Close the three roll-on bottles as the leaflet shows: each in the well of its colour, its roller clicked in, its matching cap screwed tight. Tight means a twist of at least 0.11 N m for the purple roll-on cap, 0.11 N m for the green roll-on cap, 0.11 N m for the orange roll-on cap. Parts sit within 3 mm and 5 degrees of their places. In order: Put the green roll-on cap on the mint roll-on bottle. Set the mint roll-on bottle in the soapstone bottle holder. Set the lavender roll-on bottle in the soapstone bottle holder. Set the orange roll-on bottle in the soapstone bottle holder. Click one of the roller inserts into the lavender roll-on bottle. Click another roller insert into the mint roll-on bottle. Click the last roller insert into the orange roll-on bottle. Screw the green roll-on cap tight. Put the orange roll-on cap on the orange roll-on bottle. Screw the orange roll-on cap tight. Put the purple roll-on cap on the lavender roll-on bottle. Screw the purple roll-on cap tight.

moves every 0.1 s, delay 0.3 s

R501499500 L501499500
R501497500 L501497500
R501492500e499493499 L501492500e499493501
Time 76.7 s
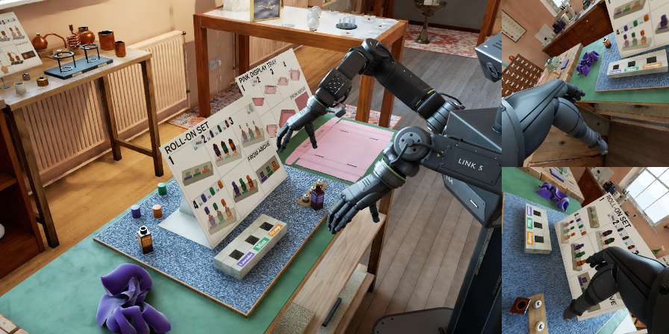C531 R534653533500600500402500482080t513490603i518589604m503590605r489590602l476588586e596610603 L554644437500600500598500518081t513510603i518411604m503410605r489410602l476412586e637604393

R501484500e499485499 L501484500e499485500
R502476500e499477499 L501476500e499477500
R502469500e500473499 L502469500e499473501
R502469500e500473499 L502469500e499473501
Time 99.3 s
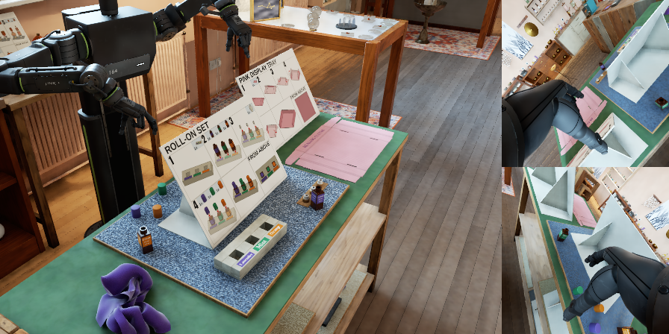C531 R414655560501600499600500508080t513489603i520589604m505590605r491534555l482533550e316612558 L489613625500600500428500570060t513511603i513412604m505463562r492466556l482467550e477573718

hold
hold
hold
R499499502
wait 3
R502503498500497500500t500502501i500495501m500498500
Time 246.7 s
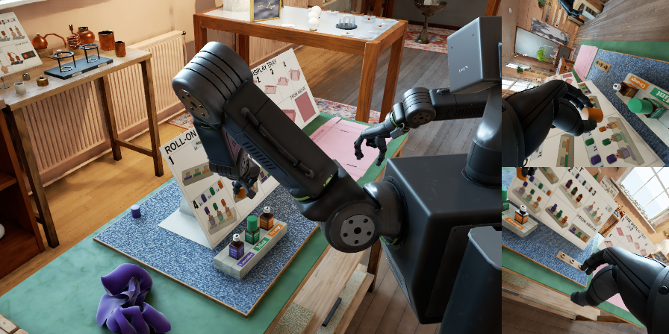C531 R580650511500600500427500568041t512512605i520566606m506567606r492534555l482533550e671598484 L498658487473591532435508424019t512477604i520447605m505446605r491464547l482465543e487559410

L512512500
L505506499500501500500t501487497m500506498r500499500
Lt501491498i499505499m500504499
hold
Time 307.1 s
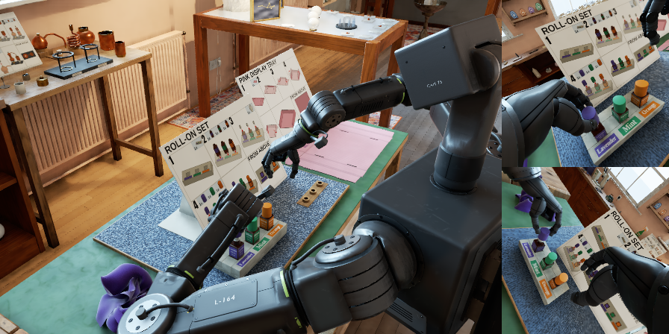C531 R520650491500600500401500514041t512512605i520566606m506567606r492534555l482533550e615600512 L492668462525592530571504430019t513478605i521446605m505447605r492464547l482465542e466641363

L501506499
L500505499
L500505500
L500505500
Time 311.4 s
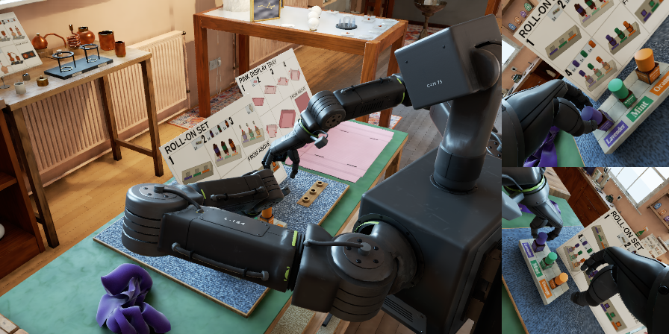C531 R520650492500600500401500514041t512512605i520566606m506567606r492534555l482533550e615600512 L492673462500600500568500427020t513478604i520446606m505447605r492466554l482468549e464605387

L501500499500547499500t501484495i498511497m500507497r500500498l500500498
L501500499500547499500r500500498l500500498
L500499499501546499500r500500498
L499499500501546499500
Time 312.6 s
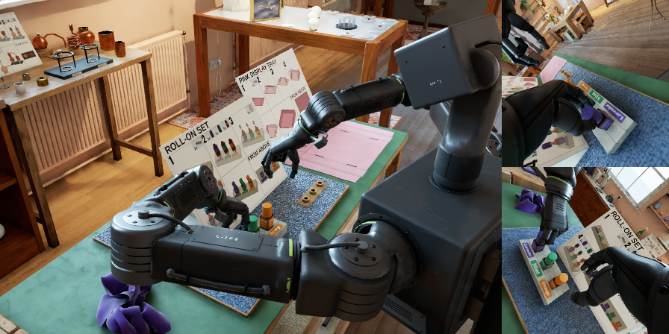C531 R520650491500600500401500514041t512512605i520566606m506567606r492534555l482533550e615600512 L492673462500600500420499440018t513477604i520446606m505447605r492465548l482467544e462611379

L501499499500530500500t500501500i500499500m500499500r501501501l500501501
L501499499500514500500t500501500m500499500e505497514
L500499499500497501500t500501500i500498500m500498500
L500500499500475501500t500502500i500498500m500498500e494494483
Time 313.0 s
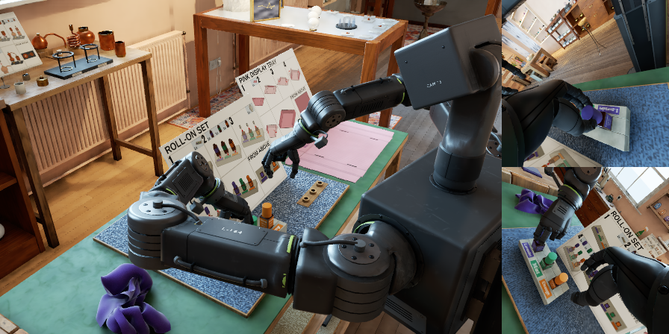C531 R520650492500600500401500514041t512512605i520566606m506567606r492534555l482533550e615600512 L492673462500600500400500491019t513477604i521446606m505447605r491464547l482466543e465613391

L500500498500456501500t500504500i500495500m500495500
L500500498500444500500t500508500i500491499m500491500r500500502l501501502e488487459
L500499498501439500500t500506500
L501499499501441500500i499496499r499501505l500500504e496469471
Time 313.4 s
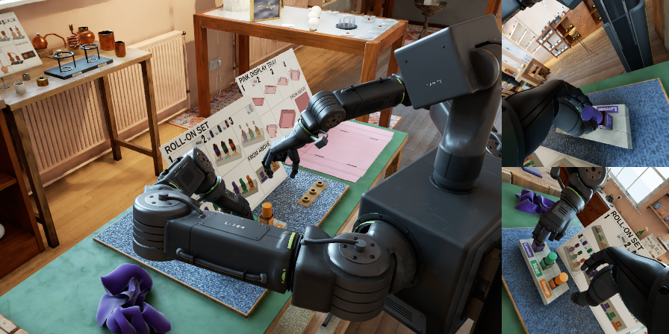C531 R520650492500600500401500514041t512512605i520566606m506567606r492534555l482533550e615600512 L492673462500600500400500493023t513480605i520443606m505445605r492465548l482467544e465612392

L502498500502445500500t500501500
L502498500502450500500r499500504
L502498499501456499500r500500502l500500501e510458504
L503498498501461499500r500500502l500500501e503486499
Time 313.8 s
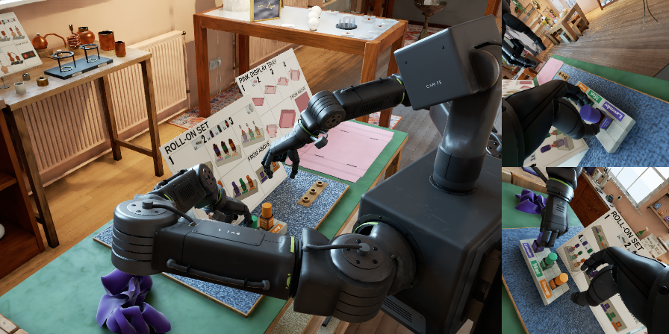C531 R520650491500600500401500514041t512512605i520566606m506567606r492534555l482533550e615600512 L491674462499600499428498431038t513486605i520435605m505436605r492466551l482468546e462605379

L503499498501462499500
L501499499501455500500l500500501
L499498500501446500500
L499498501501440501500
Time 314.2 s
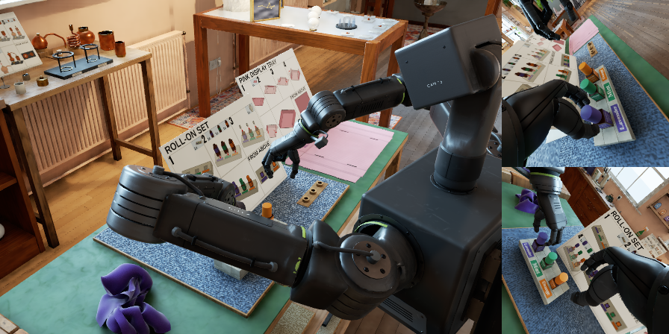C531 R520650492500600500401500514041t512512605i520566606m506567606r492534555l482533550e615600512 L492674462500600499476499403038t513486605i520435605m505436605r492466555l482467549e465592379

L501498501501439501500t500497500i500501500m500502500e509508539
L502499501501449501500t500495500i500504500m500505500
L502499500501463501500t500495500e512494533
L501500499500479501500t500495500i500504500m500505500
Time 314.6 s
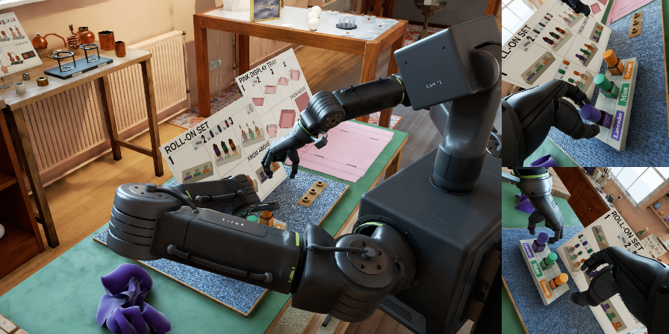C531 R520650491500600500401500514041t512512605i520566606m506567606r492534555l482533550e615600512 L492673462501600499535498406038t513486605i520435605m505436605r492466556l482467550e463600380

Lt500496500i500504500m500505500
Lt500496500i500504500m500505500
Lt500496500i500504500m500505500
Lt500495500i500504500m500505500
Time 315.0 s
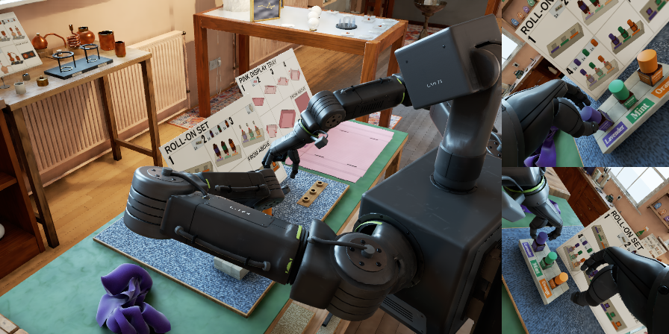C531 R520650492500600500401500514041t512512605i520566606m506567606r492534555l482533550e615600512 L492673462501600501576500435029t513482605i520439605m505441605r492466556l482467550e466599391

Lt499500500i500504500m501500500
L500499499500506500500i500502501m500499500
L500500499500513500500t500492498i500502500m500504499r500500499l501500500
L500500499500526500500t502483495i499505498m499508497r500500498l501500498e494497481
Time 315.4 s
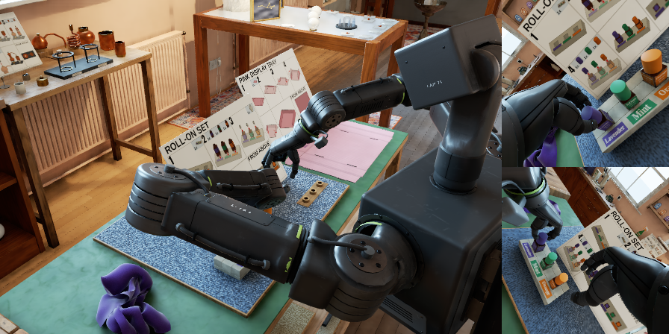C531 R520650491500600500401500514041t512512605i520566606m506567606r492534555l482533550e615600512 L492673462500600500578500437021t513478605i520444605m505445606r492466556l482467550e467599392

L501500498500536500500t502482495i499506498m500509497
L501499498500544500500t501483495i499507498r500500497
L500499499501546500500t500482494i499508497m500509496l501500498e494494472
L500499499501547499500t500480493i499510497m500510496r500500498e494501474
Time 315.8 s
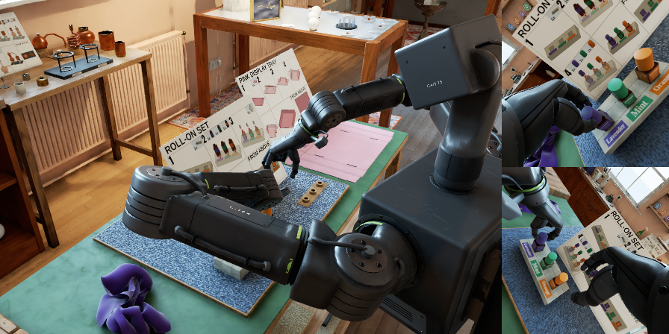C531 R520650492500600500401500514041t512512605i520566606m506567606r492534555l482533550e615600512 L492673462500600499568500426019t513477605i520445606m505446605r492466555l482467549e466598389

L501500499500547499500t500479492m499511495r500500498l500500498e495504480
L501500499500547499500r500500498l500500498e496509487
L500499499501547499500r500500498
L500499500501547499500
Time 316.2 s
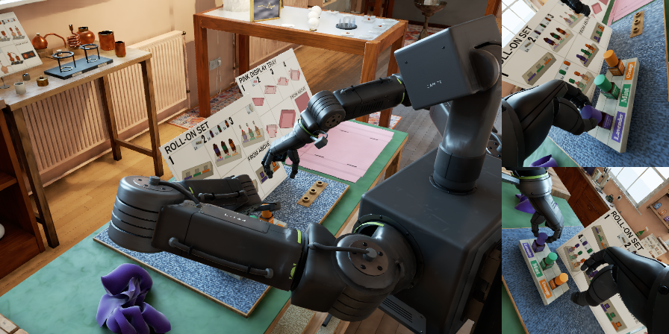C531 R520650491500600500401500514041t512512605i520566606m506567606r492534555l482533550e615600512 L492674462500600499520499402018t514476604i520445605m505446605r492466552l483467547e464597379

L500499500501547499500t500480493r500499498l500499498
L501499500501547499500
L501499499501547499500
L501499499501547499500
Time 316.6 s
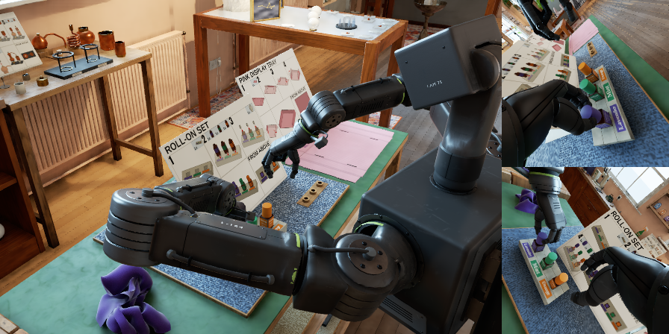C531 R520650491500600500401500514041t512512605i520566606m506567606r492534555l482533550e615600512 L492674462499600499464499407017t514475604i520445605m504446605r492467550l482467545e462600376

L502499499500547499500t499480493r500499499l500499499e506518530
L502499500500547500500e509509536
L501499500500546500500t499484495i499508498m501509497
L501499500500539500500t500494498i499503499m500503499e511501534
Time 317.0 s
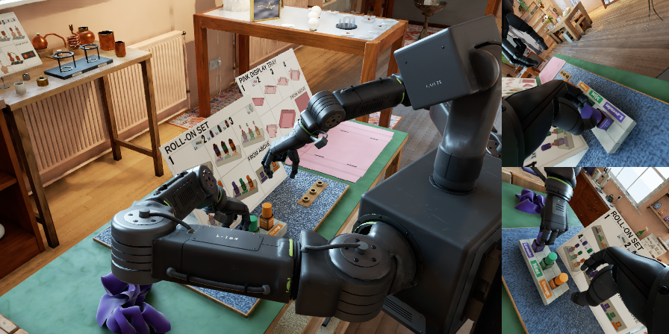C531 R520650491500600500401500514041t512512605i520566606m506567606r492534555l482533550e615600512 L492674462500600500419499441017t514475604i520445605m504446605r492466549l482466543e462611379

L501499499500529500500t501500500i500499500m500499500r500501501l500501501
L501499499500512501500t501501500i500498500e504496513
L500499499500495501500t500501500i500498500m500498500
L500500499500473501500t500502500i500498500m500498500e494494482
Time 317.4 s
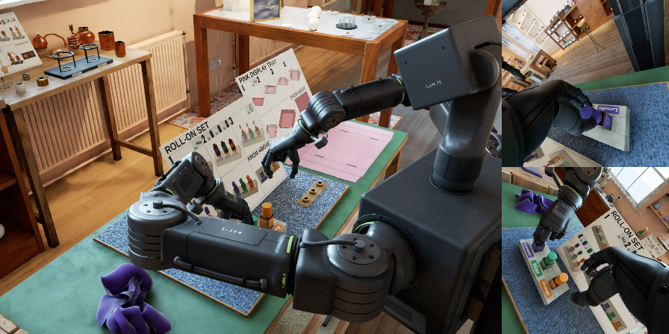C531 R520650492500600500401500514041t512512605i520566606m506567606r492534555l482533550e615600512 L492674462501600500400501492018t513476604i520445605m505446605r492465548l482465543e465614391

L500500498500455501500t499505500i500495500m500495500r500500501
L500499498500443500500t499508500i500493500m500492500r500500502l500500502e488485459
L500499498501439500500m501493500r500499504
L501499499501441499500i500497500r500500504l501502503e497468474
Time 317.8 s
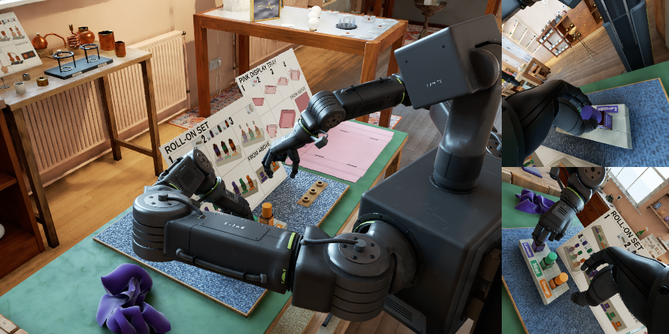C531 R520650492500600500401500514041t512512605i520566606m506567606r492534555l482533550e615600512 L492674462500600500400500492023t514478604i520442605m504444605r492466549l482466544e465612392

L502499500501445500500l501501504
L502498500501450500500e511448502
L502498499501457499500r500500502e510461505
L503498498501462499500l500500501e502489498
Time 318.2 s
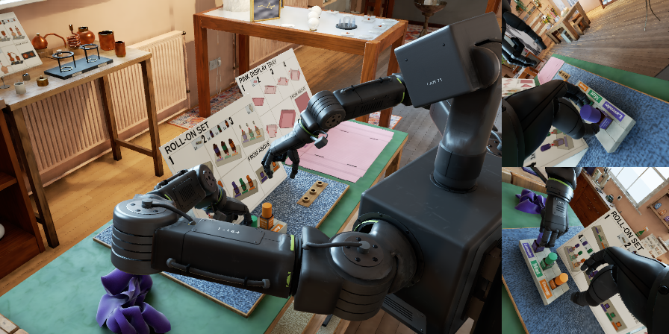C531 R520650491500600500401500514041t512512605i520566606m506567606r492534555l482533550e615599512 L491674462499600499429498430037t513485604i520435605m505436605r492466552l482467546e462605379

L503499498501463499500l500500501
L501499499501456500500r500500501l500500501
L499499500501447501500
L499498501501440501500
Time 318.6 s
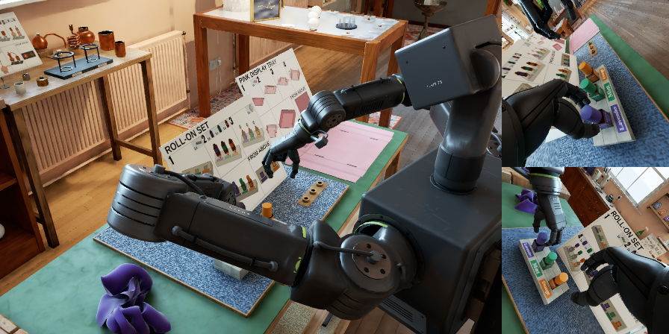C531 R520650492500600500401500514041t512512605i520566606m506567606r492534555l482533550e615600512 L492674462500600498476498403038t513486604i520435605m505436605r492466554l482467549e465592379

L501498501502439501500t499498500i500502500m500502500e508509537
L501498501501449501500t499495500i500505500m500505500
L501499500501463501500m500505500e512494533
L501499499500479501500t500495500i500505500m500505500
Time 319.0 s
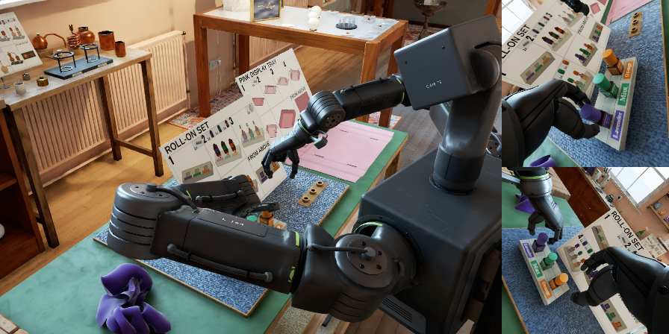C531 R520650491500600500401500514041t512512605i520566606m506567606r492534555l482533550e615600512 L492674462501600499535498406038t513486604i520435605m505436605r492466555l482467550e463600381

Lt500496500i500505500m500505500
L500500498499497501500t500496500i500505500m500505500
Lt500496500i500505500m500505500
Lt500496500i500505500m500505500
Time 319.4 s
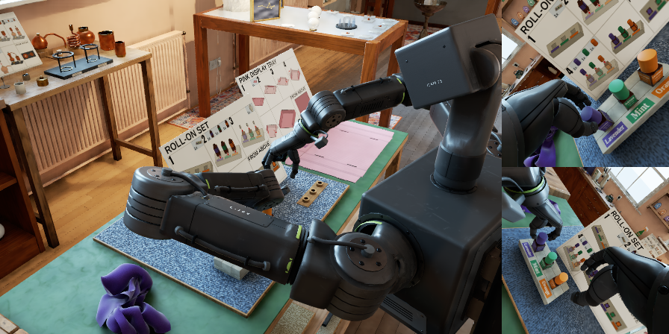C531 R520650492500600500401500514041t512512605i520566606m506567606r492534555l482533550e615600512 L492673462501600501576500435028t512481604i520440605m505441605r492466555l482467550e466599391

Lt500497499i500502499m500502499
Lt501488496i499505498m500505497r500500498l500500499
L501500499500503500500t502479493i498508497m500508496l500500498
L501500499500509500500t502477493i498510497m500510496r500500497l501500498
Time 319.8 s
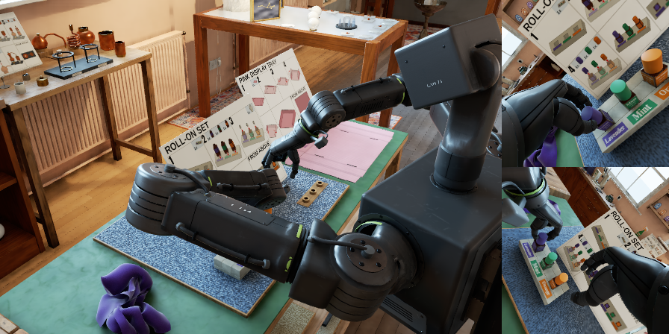C531 R520650491500600500401500514041t512512605i520566606m506567606r492534555l482533550e615600512 L492673462500600500578500437021t512479605i520445606m505445606r492466555l482467550e467599392

L500499499500520500500t502479493i498511497l501500498
L500499499500532500500r500500498l501499498e493496476
L500500499500541500500m499510496r500500498l500500498
L500500498500545499500r499500498l500500498e494494472
